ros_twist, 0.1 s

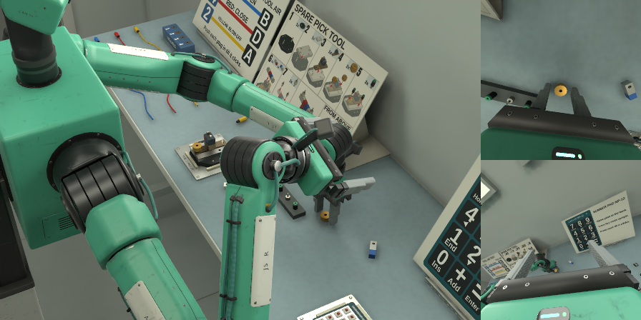R 435 -426 1359, 90 18 -40, 4 -94 -34, 110. L 607 -131 902, -1 0 -100, 12 -99 0, 42. Base. Camera -122 -1189 2125, 33 69 -64, 89 -45 -2

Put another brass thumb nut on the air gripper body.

right_twist: {linear: {x: 0.000, y: 0.000, z: 0.000}, angular: {x: 0.00, y: 0.00, z: 0.00}}
right_gripper: {position: 0.110}
left_twist: {linear: {x: 0.000, y: -0.002, z: -0.011}, angular: {x: 0.00, y: 0.00, z: 0.00}}
left_gripper: {position: 0.042}
cmd_vel: {linear: {x: 0.000, y: 0.000}, angular: {z: 0.00}}
